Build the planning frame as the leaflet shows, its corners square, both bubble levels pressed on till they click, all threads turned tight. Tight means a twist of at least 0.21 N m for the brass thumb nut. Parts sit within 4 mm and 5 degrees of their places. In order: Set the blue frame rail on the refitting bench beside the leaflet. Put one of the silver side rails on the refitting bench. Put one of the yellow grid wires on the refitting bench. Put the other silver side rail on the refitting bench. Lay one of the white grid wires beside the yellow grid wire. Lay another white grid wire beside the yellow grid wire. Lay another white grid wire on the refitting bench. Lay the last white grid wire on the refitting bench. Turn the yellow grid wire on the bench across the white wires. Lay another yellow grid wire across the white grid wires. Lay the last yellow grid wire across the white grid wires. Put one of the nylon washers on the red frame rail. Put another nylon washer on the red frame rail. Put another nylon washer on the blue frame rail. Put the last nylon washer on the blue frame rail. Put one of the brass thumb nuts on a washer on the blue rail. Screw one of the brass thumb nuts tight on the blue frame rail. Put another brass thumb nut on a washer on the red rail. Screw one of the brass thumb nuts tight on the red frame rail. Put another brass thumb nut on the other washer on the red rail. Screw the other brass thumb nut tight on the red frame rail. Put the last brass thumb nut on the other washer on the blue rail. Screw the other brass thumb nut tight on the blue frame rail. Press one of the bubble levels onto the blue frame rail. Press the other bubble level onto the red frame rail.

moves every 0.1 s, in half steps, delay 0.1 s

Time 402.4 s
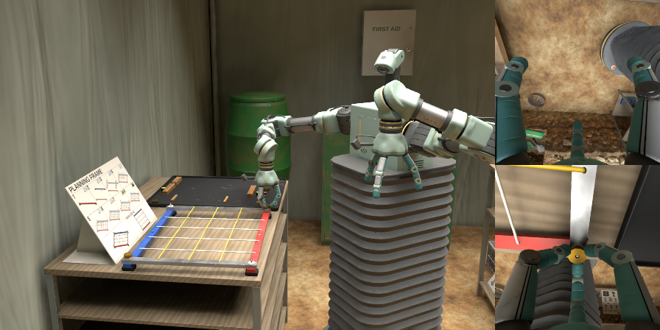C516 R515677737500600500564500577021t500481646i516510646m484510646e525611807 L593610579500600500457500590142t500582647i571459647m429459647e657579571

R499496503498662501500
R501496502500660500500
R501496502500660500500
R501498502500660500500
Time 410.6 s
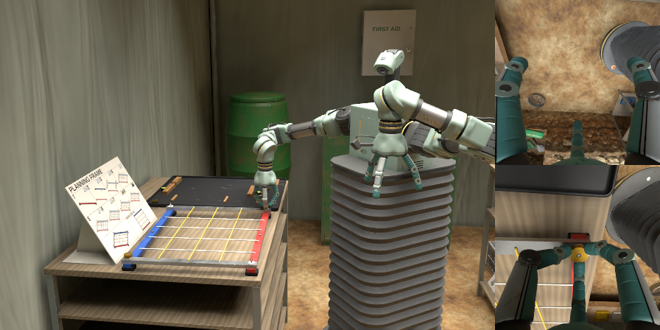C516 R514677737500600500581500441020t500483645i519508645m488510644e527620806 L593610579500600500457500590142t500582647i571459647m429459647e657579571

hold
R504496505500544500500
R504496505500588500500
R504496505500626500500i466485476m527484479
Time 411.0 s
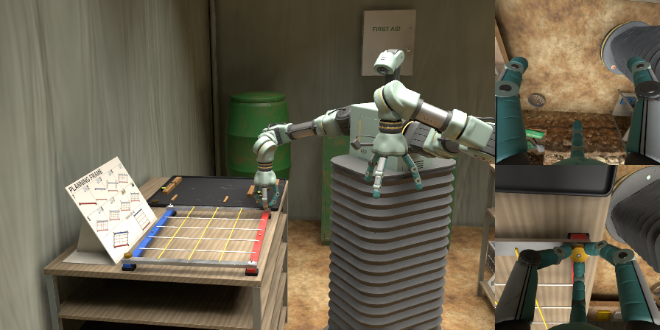C516 R514677737500600500579500438020t500483645i518509645m488510644e528620806 L593610579500600500457500590142t500582647i571459647m429459647e657579571

R504496505500632500500
R504496505500600500500
R503496503500558500500
Rt501522487i465486475
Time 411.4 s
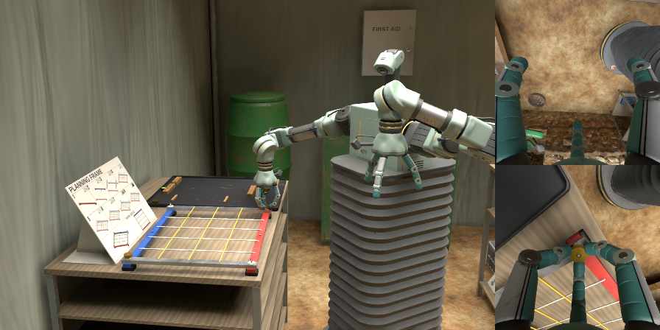C516 R514677737500600500524500403020t500483645i519509645m488510644e529625806 L593609579500600500457500590142t500582647i571459647m429459647e657579571

hold
Rt501522487i464487475m525482479
hold
R505496503500522500500
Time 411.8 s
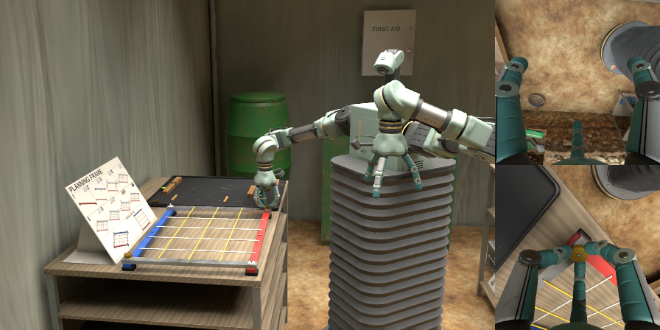C516 R514677738500600500514500401020t500483645i519508645m489511644e529626806 L593610579500600500457500590142t500582647i571459647m429459647e657579571

R505496503500560500500t501522487i463487474m525482479
R507496502500576500500t501522487i463488474m525481479
R507496502500560500500t501522487
Rt501522487
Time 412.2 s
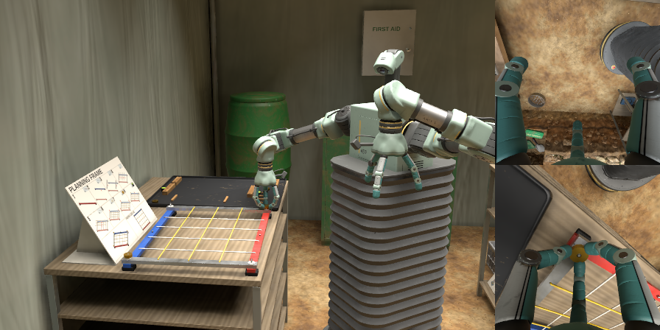C516 R514677738500600500491500400020t500483645i519508645m488510644e530627806 L593610579500600500457500590142t500582647i571459647m429459647e657579571

Rt501522487
Rt502522487i462489474m525480479
Rt502522487
R504496501500506500500t502522487m524479479
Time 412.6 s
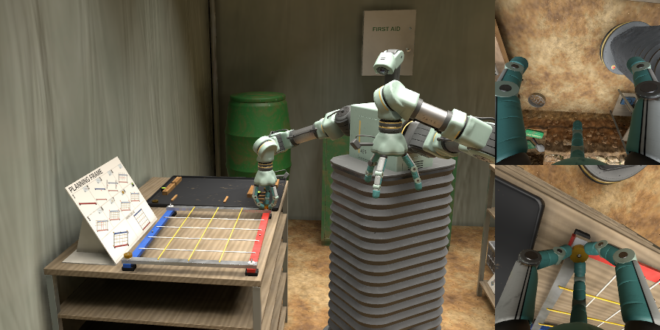C516 R515677738500600500478500402020t500483645i519508645m488511644e530628806 L593609579500600500457500590142t500582647i571459647m429459647e657579571

R504496501500532500500t502522487i462490474
R504496501500556500500t502522488
R504496501500554500500t502522488m524478479
R501496502501536502500t502521488i462492474m526476477
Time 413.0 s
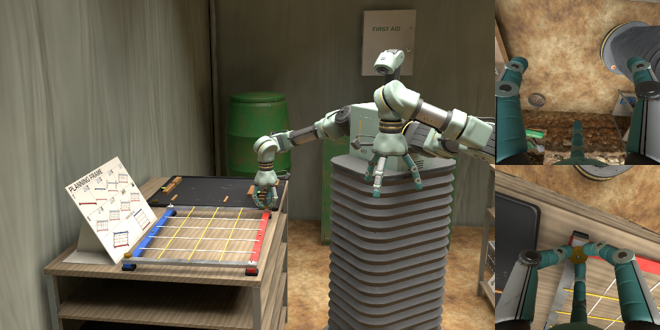C516 R515677738501600500461500408019t500484645i517507644m487513645e531629806 L593609579500600500457500590142t500582647i571459647m429459647e657579571

Rt502521488m526474477
Rt502520488i462495474m525473477
Rt502520488i462496474m524472477
Rt502520488i461497474m523471477
R501496502500516500500t502520488
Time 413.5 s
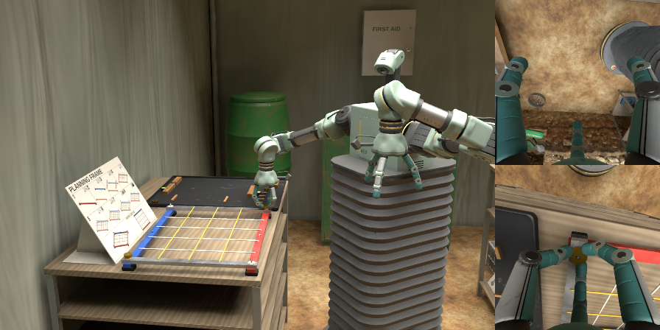C516 R515677738500600500452500412019t500484645i517505644m488514645e531630805 L593610579500600500457500590142t500582647i571459647m429459647e657579571

R501496502500542500500t502520488i461498474m523470477
R501496502500552500500t502520489e501508496
R501496502500542500500t502520489i461499474m523469477
Rt502520489i460500474m523468476
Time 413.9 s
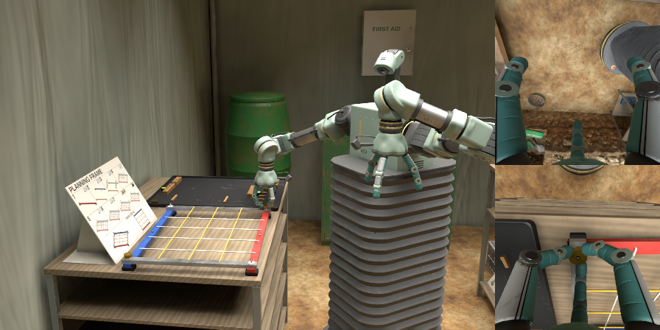C516 R515677738500600500437500422019t500484644i517505644m487515645e531632805 L593610579500600500457500590142t500582647i571459647m429459647e657579571

Rt502520489m522467476
Rt502520489i460501474
Rt502520488m522466475
Rt502516492i468499481m520473481
Rt501505498i490498496m508492496
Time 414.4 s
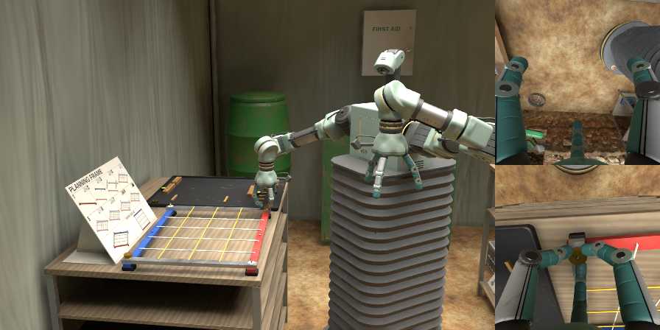C516 R515677737500600501433500426019t500484645i516505644m487514645e531632805 L593610579500600500457500590142t500582647i571459647m429459647e657579571

Rt500499500i501500500m499500500
Rt500498500i501502500m498501500
Rt500497500i501503500m496501500
Rt500497500i501503500
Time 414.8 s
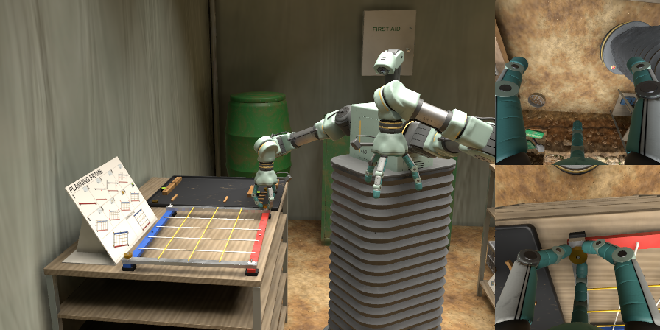C516 R515677738500600500432500426025t500481645i520505645m486517646e531632805 L593609579500600500457500590142t500582647i571459647m429459647e657579571

hold
Ri500502499
Rm499500500
R503488501
R502476506498496501500t500498500i501502500m497500500
R504462518498486501500t500496501i502503502m495499501
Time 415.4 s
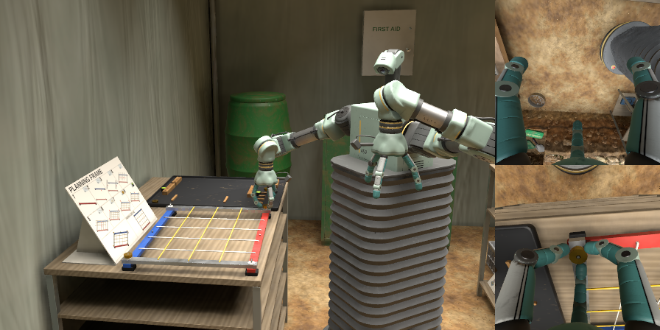C516 R515677738500600500432500427029t500478645i521508644m483517645e531631805 L593610579500600500457500590142t500582647i571459647m429459647e657579571

R503456535500470500500t500496501i503504502m495498501
R504458564500448500500t500496501i502504502m496498501
R502466592500426500500
R505480620500402500500m498499500
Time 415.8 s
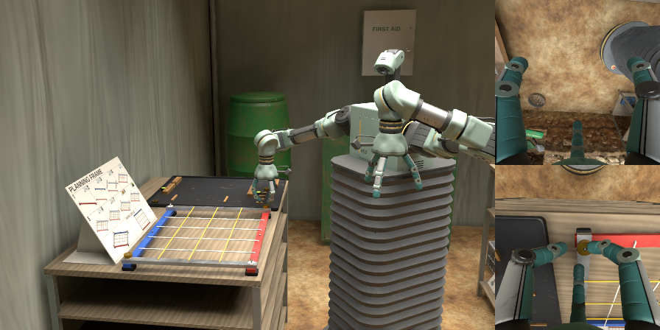C516 R515671742500600500443500418036t500474646i523512646m478515646e532626809 L593610579500600500457500590142t500582647i571459647m429459647e657579571

R506492641500384500500
R508498653500372500500
R507500658500368500500
R507500658500366500500
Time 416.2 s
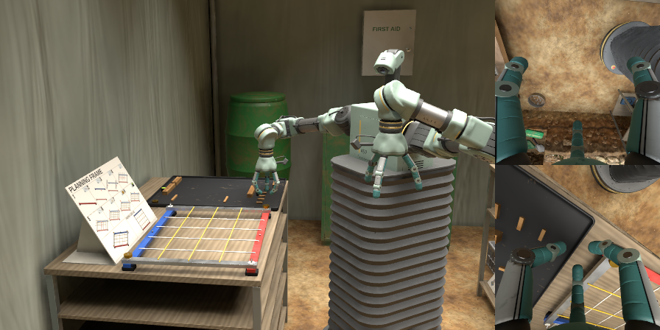C516 R516669763500600500498500400038t500473646i523513647m476514646e544612828 L593609579500600500457500590142t500582647i571459647m429459647e657579571

R506502656500366500500
R506502654500368500500
R505502652501370502500
R506502647501374502500e570408521
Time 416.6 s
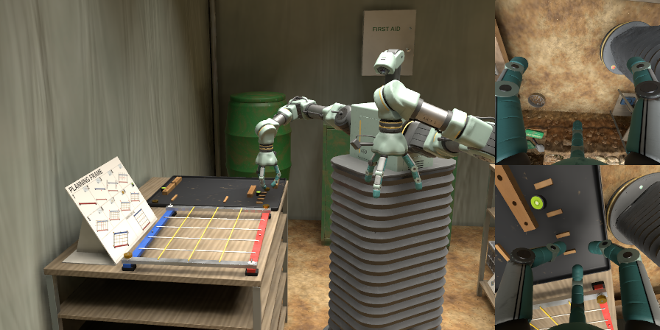C516 R517670788501600500566499425038t500473646i523513647m476514646e560592840 L593609579500600500457500590142t500582647i571459647m429459647e657579571

R507504645501376502500
R506510630501388502500
R505518614500402500500
R504528585500426500500
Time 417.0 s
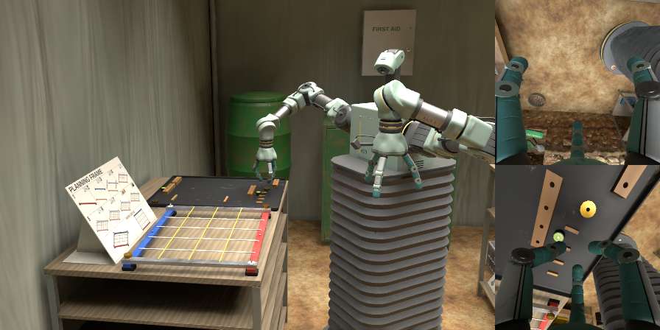C516 R518671811500600500599500483038t500473646i523513647m476514646e571578843 L593609579500600500457500590142t500582647i571459647m429459647e657579571

R502532558502448499500
R502526533503470501500
hold
hold
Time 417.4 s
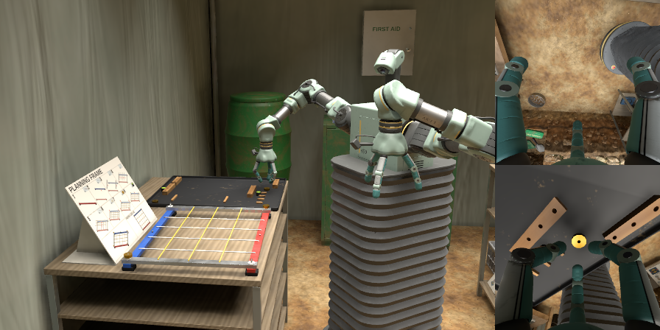C516 R518676823501600500598499518038t500473646i523513647m476514646e572576843 L593609579500600500457500590142t500582647i571459647m429459647e656579571

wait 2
R502498499
hold
R501500497
hold
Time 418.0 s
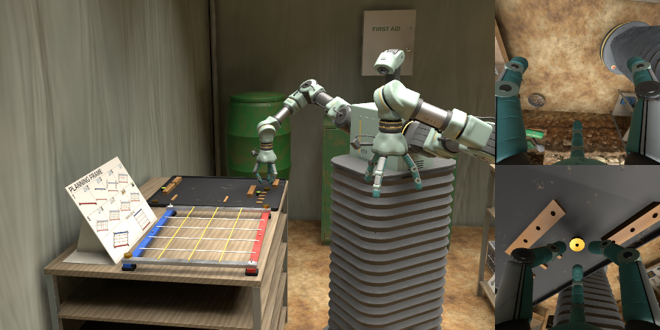C516 R518677823500600501598500520038t500473646i523513647m476514646e572576843 L593609579500600500457500590142t500582647i571459647m429459647e656579571

hold
R504498499
hold
hold
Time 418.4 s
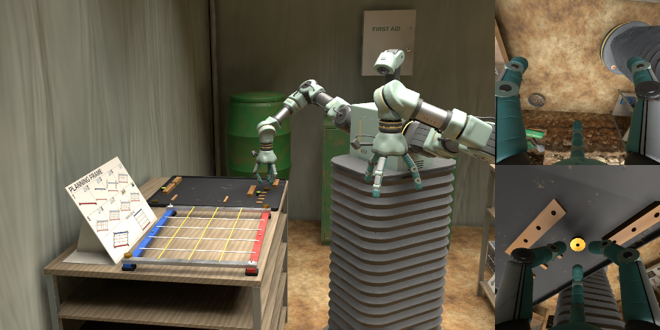C516 R519677823500600501598500520038t500473646i523513647m476514646e572576843 L593609579500600500457500590142t500582647i571459647m429459647e656579571

hold
hold
Re506518506
Re514524510
Re514536512
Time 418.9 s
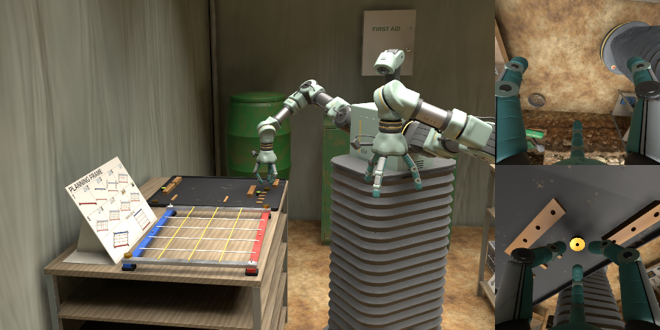C516 R519677823500600501598500520038t500473646i523513647m476514646e572577843 L593609579500600500457500590142t500582647i571459647m429459647e656579571

Re516534512
Re514532510
Re509532508
Re509532508
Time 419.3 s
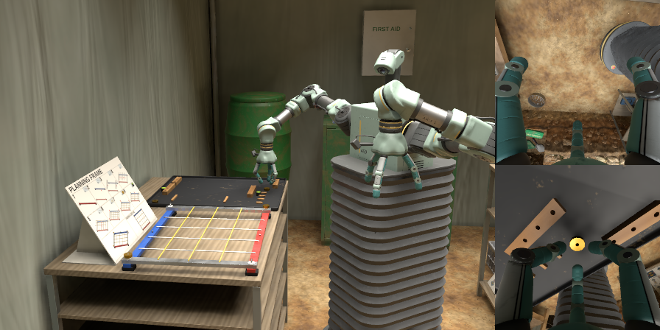C516 R519677823500600501598500520038t500473646i523513647m476514646e575582845 L593609579500600500457500590142t500582647i571459647m429459647e656579571

Re513532508
Re508532506
Re513530506
hold
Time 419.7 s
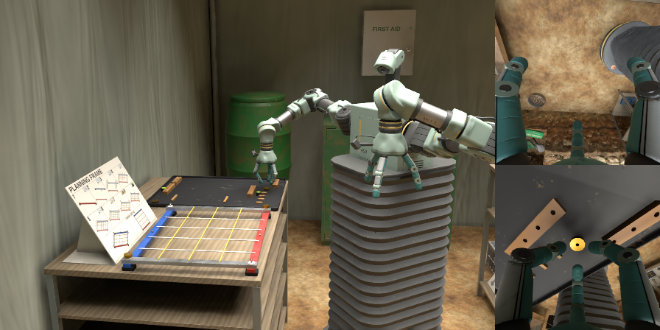C516 R519677823500600501598500520038t500473646i523513647m476514646e578588847 L593609579500600500457500590142t500582647i571459647m429459647e656579571

hold
hold
hold
R501510502
R501522502
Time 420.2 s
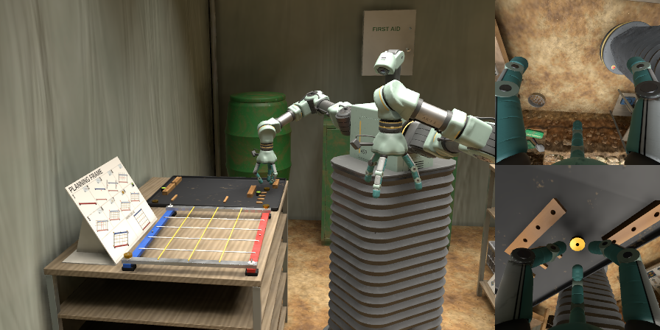C516 R519677823500600501598500520038t500473646i523513647m476514646e578589847 L593609579500600500457500590142t500582647i571459647m429459647e656579571

R501534502
R502540499
R502536499
R502530499
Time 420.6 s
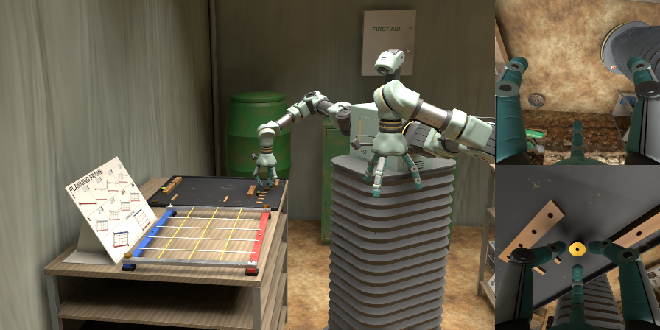C516 R519682823500600501598500520038t500473646i523513647m476514646e576590847 L593609579500600500457500590142t500582647i571459647m429459647e656579571

hold
hold
R503500501
Rt500504500i496498500m503498500
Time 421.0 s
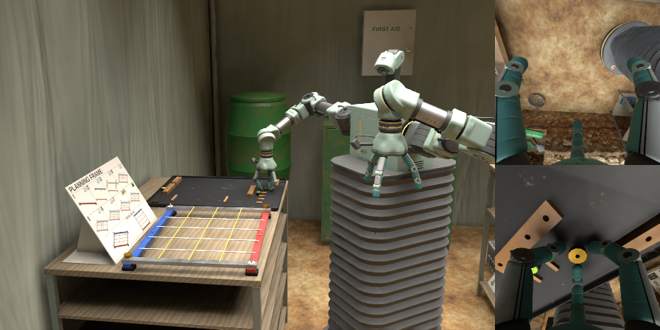C516 R518686823500600501598500520038t500473646i523513647m476514646e575591846 L593609579500600500457500590142t500582647i571459647m429459647e656579571

Rt500511500i490494500m510494500
Rt500511500m510494500
Rt500503499i495497498m504497498
Rt500509495i487493493m512493493
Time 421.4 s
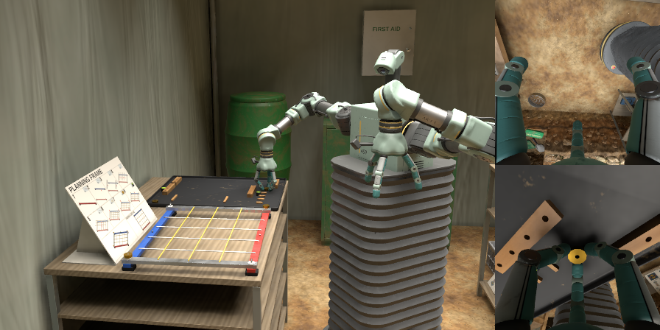C516 R519686823500600501598500520024t500481647i517510647m482510647e575591846 L593609579500600500457500590142t500582647i571459647m429459647e656579571

Rt500517491i478488486m521488487
R502496499t500521489i475486483m525486484
R502490499
R502480499i478485485
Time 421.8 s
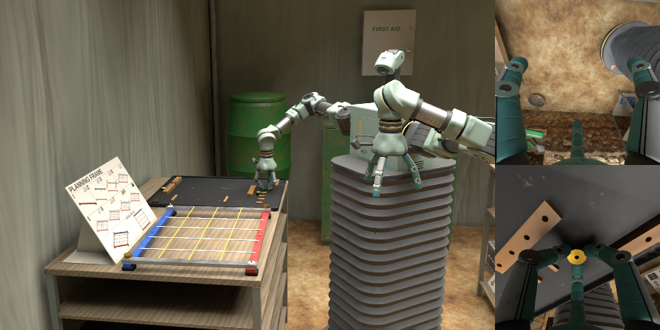C516 R519686823500600501598500520020t500481646i514509646m484509646e575591846 L593609579500600500457500590142t500582647i571459647m429459647e656579571

R502462499
R502446499
R502430499
R502422499t500517491i481487487m520488487e528490508
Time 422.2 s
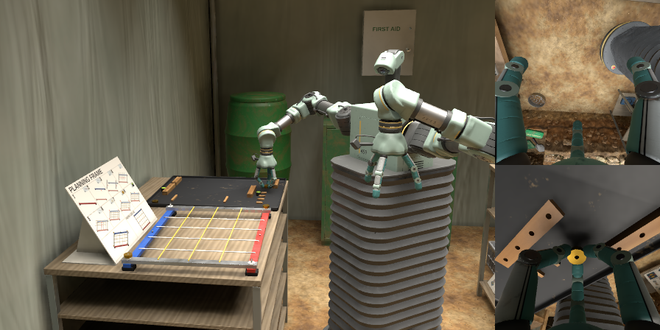C516 R519681823500600501598500520020t500482646i515509646m484510645e577590847 L593609579500600500457500590142t500582647i571459647m429459647e656579571

R503424501t500513493i485489491m516490491e525492507
R500434500t500515493i484488490m517489490e518492505
R503456501t500517491i481487488m519488488
Rt500519490i479486486m522487486
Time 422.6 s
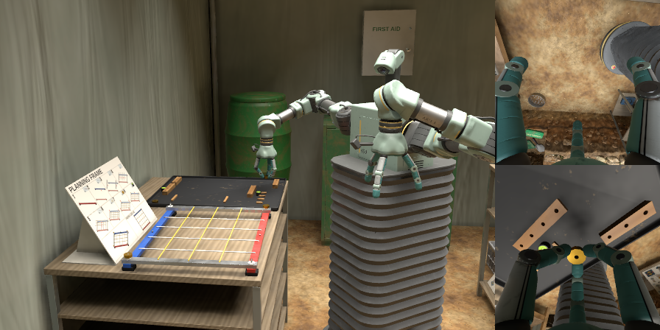C516 R518669823500600501598500520021t500481646i515509646m484509645e581587848 L593609579500600500457500590142t500582647i571459647m429459647e656579571

R502490499t500520489i478485485m523486485
hold
hold
B501499503
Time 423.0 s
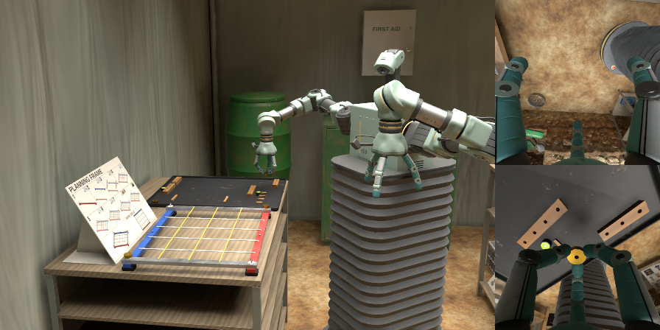C516 R519667823500600501598500520020t500481646i515509646m484509645e581587848 L593609579500600500457500590142t500582647i571459647m429459647e656579571

B502495512
B505488526
B508482541
Rt500517491i481486487m519487488 B511476554
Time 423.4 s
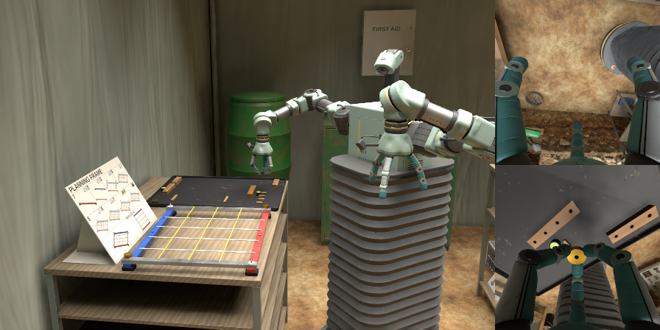C516 R512666819500600501597500524020t500481646i515509646m484509645e575587847 L598610579500600500453500588142t500582647i571459647m429459647e659579574

Rt500514493i486488491m515489491 B513472564
B515469572
B516467577
B517466580
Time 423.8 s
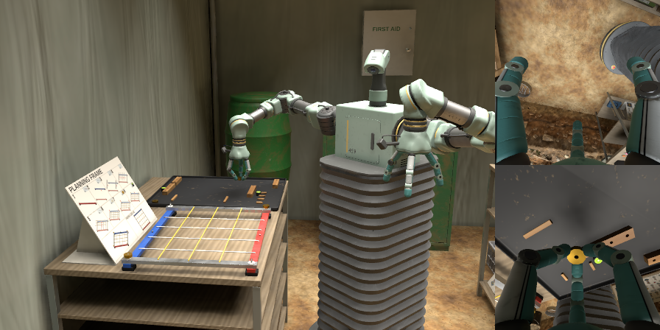C516 R484667803500600500591500542021t500481646i515508646m484509645e544587842 L612609583500600500437500578142t500582647i571459647m429459647e674579587

B517466580
B516468577
B515470570
B513474561
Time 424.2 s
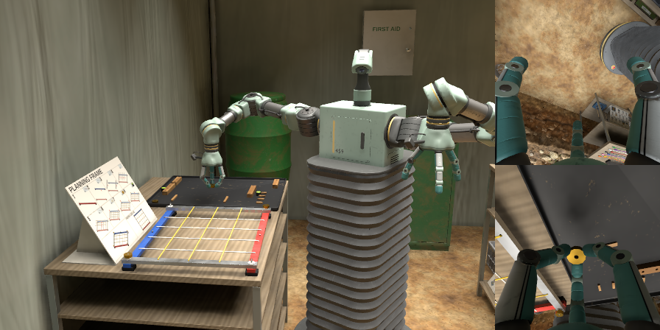C516 R453667773500600501578500563021t500481646i515508646m484509645e497587824 L631609591500600500420500560142t500582647i571459647m429459647e691579613

B510478551
B507484539
B504490524
B502496510
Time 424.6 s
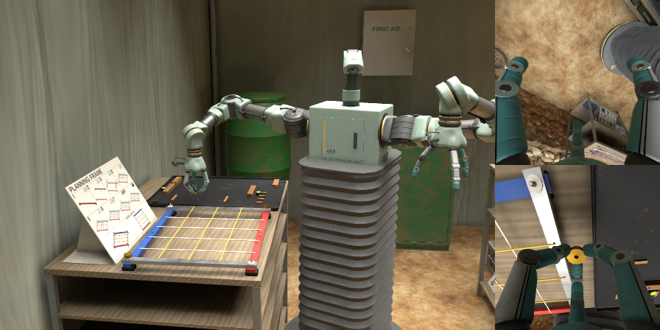C516 R441667757500600501570500571021t500481646i515508646m484509645e482587814 L639609596500600500414500551142t500582647i571459647m429459647e696579624

hold
hold
Rm514489492
hold
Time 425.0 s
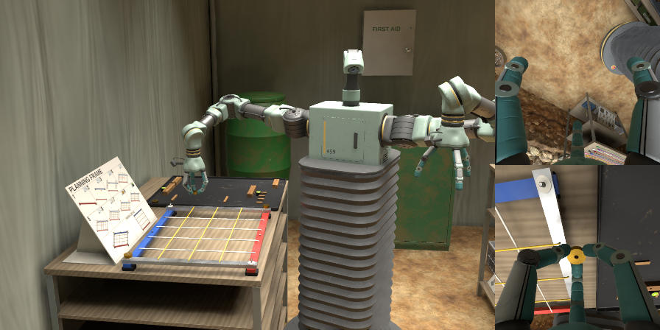C516 R441667756500600501570500572021t500481646i515508646m484509645e479587812 L640609596500600500414500550142t500582647i571459647m429459647e697579626

hold
hold
hold
hold
R512496477500488500500
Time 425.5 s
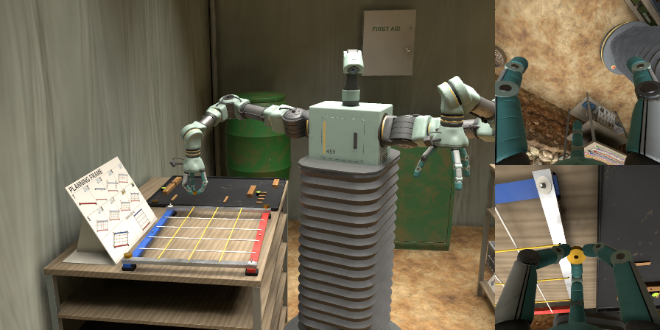C516 R441667756500600500570500572021t500480646i515508646m483508646e479587812 L640609596500600500414500550142t500582647i571459647m429459647e697579626

R524498450500476500500
R537498414500458500500
R548498390500448500500
R557498370500438500500
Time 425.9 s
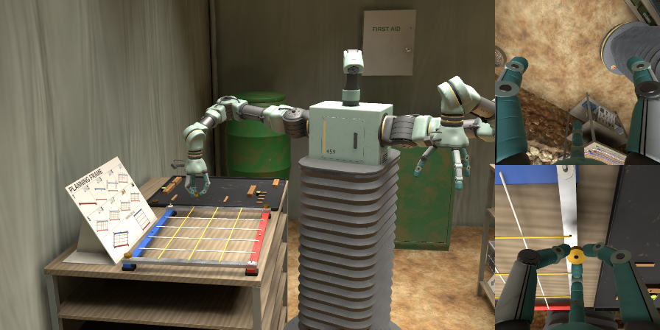C516 R444667748500600500559500581021t500480646i515508646m483508646e476588809 L640609596500600500414500550142t500582647i571459647m429459647e697579626

R561496358500432500500i487488492
R564496353500428500500
R566496353499426498500
R566496353499426498500
